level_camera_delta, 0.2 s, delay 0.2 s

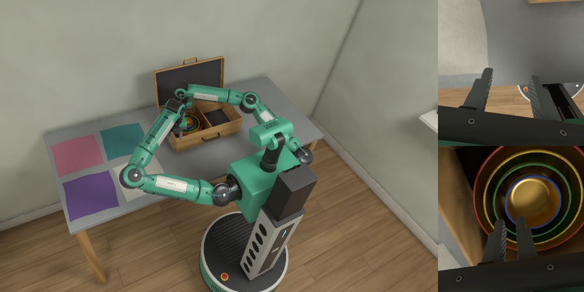R -78 1342 1389, 1 100 1, 92 -1 40, 14. L -93 1249 1138, 0 100 1, 96 0 27, 46. Base. Camera 2293, 8 75 66, 99 -11 0

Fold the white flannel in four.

R548455497499525502506 L500500500 B500500500
